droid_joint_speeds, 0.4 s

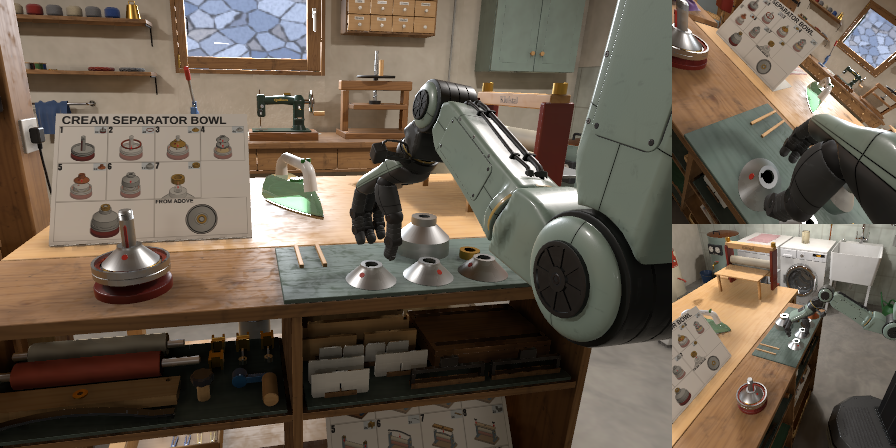R joints 24 0 115 10 -78 -14, 536 -144 939, 0 1 -100, 99 -15 0, 62, tips 20 16 149, 28 97 150, 5 97 150, -16 98 146. Torso joints 755. Camera -19 345 1199, 77 -56 -30, -58 -81 2

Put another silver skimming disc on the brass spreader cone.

[0.01, 0.00, -0.02, 0.00, 0.02, -0.02, 0.46, 0.000, 0.000, 0.000, 0.000, 0.000, 0.000, 0.000, 0.000, 0.000, 0.000, 0.000, 0.000, 0.000]
